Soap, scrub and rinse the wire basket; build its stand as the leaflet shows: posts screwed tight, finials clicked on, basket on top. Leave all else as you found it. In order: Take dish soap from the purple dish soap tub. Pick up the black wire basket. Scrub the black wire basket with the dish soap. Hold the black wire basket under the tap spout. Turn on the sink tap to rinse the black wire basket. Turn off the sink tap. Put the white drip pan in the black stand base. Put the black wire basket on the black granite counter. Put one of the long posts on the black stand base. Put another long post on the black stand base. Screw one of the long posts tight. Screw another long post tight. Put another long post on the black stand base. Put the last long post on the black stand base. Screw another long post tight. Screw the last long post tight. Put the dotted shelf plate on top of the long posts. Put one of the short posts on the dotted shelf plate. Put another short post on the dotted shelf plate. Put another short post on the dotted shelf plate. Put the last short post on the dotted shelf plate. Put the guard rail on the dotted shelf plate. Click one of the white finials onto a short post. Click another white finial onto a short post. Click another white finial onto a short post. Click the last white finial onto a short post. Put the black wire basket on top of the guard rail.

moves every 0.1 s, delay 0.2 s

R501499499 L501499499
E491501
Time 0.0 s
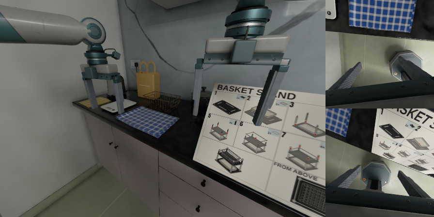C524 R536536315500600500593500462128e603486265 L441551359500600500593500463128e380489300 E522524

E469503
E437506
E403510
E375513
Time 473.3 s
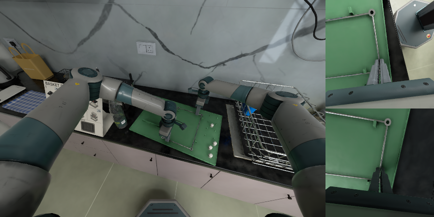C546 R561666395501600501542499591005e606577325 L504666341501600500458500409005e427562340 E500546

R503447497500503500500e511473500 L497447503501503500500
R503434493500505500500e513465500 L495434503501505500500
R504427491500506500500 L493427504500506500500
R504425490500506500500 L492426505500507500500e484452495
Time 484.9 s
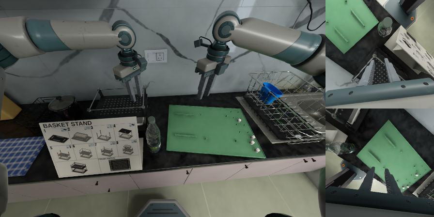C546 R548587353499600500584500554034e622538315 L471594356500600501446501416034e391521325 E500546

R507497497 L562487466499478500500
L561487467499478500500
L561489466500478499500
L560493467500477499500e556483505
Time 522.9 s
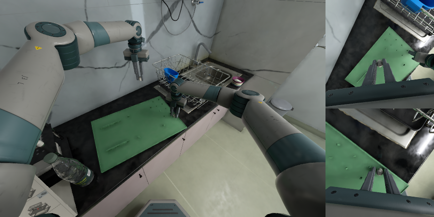C546 R519666389500600500586500450029e581582332 L462604412500600500598500482020e422529336 E500546

hold
hold
hold
hold
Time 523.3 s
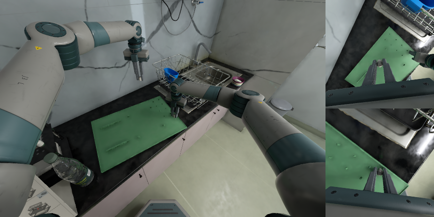C546 R519666389500600500586500450020e581582332 L462604412500600500598500482020e422529336 E500546

hold
R500498499
R500485499500499500500 L500499498
R500469499500498500500e502482504
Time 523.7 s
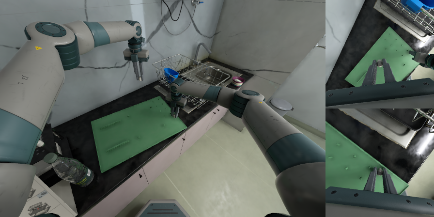C546 R519666389500600500586500450020e581582332 L462604412500600500598500482020e422529336 E500546

R500449499500493500500e505471506
R500437499500489500500e506465506
R502430501499485500500e504463506
R505429506499483500500e501461506
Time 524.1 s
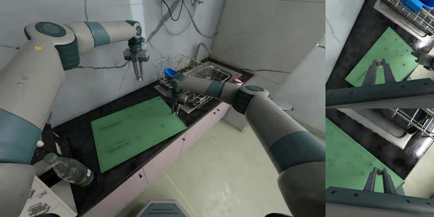C546 R519653389500600501589500455020e583574333 L462604412500600500598500482020e422529336 E500546

R510431514499482500500
R513434520500482500500
R517437527500482500500
R519439530500482500500
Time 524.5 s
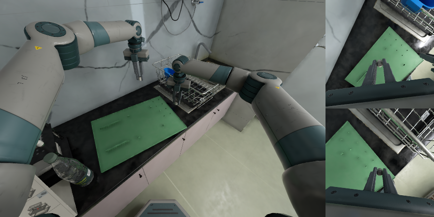C546 R521630393500600500596500474020e585561335 L462603412500600500598500482020e422529336 E500546

R521440533500481499500
R522441533501481499500
R522445533501481499500
R520452531501482500500
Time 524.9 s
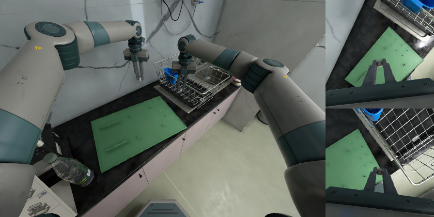C546 R528611403500600499600500495020e580550336 L462603412500600500598500482020e422529336 E500546

R515476521501484500500
R509501511501487499500e485497503
R504513503
hold
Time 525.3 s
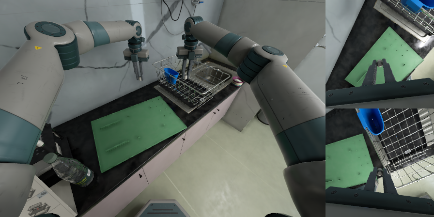C546 R533601412500600500599500514020e575544337 L462603412500600500598500482020e423529336 E500546

R500504499
hold
hold
hold
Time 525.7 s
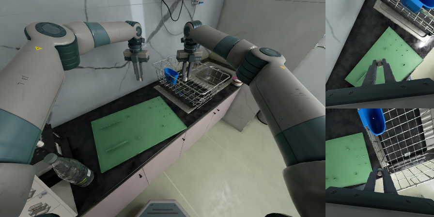C546 R533604412500600500599499517020e575545337 L462604412500600500598500482020e422529336 E500546

hold
B500501501
B496507511
B489517528
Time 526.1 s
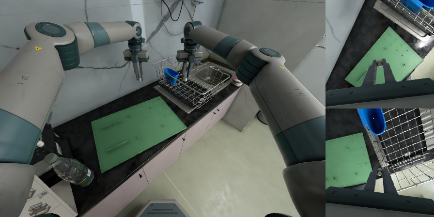C546 R533604412500600500599500517020e575545337 L462604412500600500598500482020e422529336 E500546

B481528545
B476535556
B475538559
B477534554
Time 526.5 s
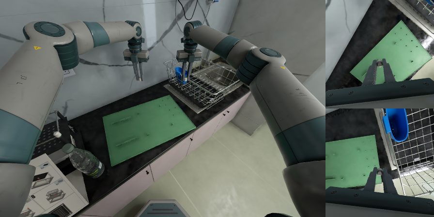C546 R532604412500600500599500517020e573545336 L460604412499600500598500482020e419529334 E500546

R506500499500500501500 B484525540
B492512521
B496508514
B494516524
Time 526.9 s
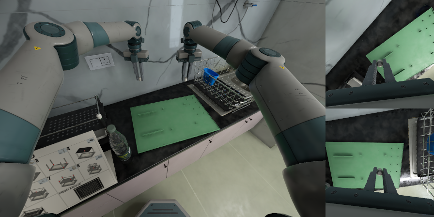C546 R535603413502600501599498517020e579546339 L463604413502600501598498482020e426530337 E500546

B490530542
B486540555
B484544560
B485541555
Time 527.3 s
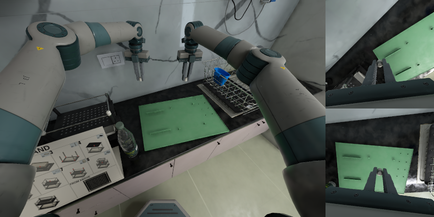C546 R531605412498600500599502517020e570545336 L460604412499600500598501482020e417529334 E500546

B489531542
B494516522
B498508513
B498514522
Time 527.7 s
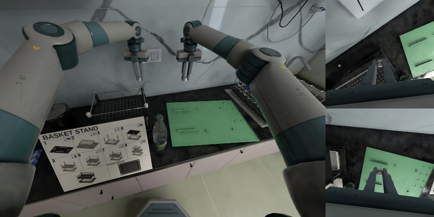C546 R536603412502600500599498517020e580545338 L464604413502600500598498482020e427529337 E500546

B497528540
B495540554
B495546559
B496544555
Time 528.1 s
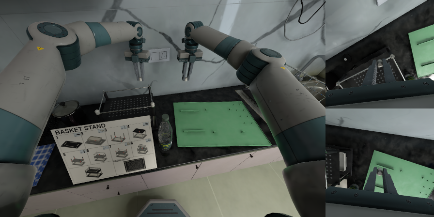C546 R531605412498600500599502517020e570545336 L460604412498600500598502482020e417529335 E500546

B497534544
B498519526
hold
hold
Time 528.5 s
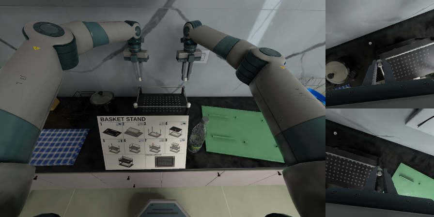C546 R535604412502600500599498517020e580545337 L464604412502600500598498482020e427529336 E500546

hold
hold
hold
hold
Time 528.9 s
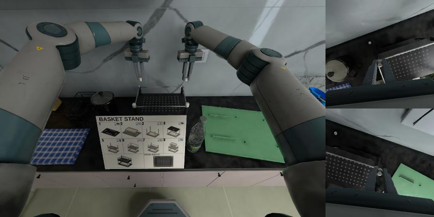C546 R533604412499600500599501517020e573545337 L461604412499600500598501482020e421529336 E500546

hold
hold
hold
hold
